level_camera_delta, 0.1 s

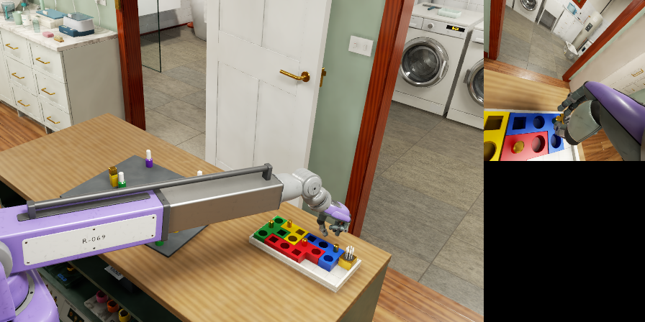R 304 875 1068, 2 100 1, 95 -2 30, 19, tips 15 31 122, 24 65 123, 7 65 123, -9 31 78, -18 32 70. Base. Camera 982, 3 52 86, 100 -5 0

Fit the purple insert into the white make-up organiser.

R455494517499482500499t500500500i500500501m500500500r500500499l500500501 B500500500
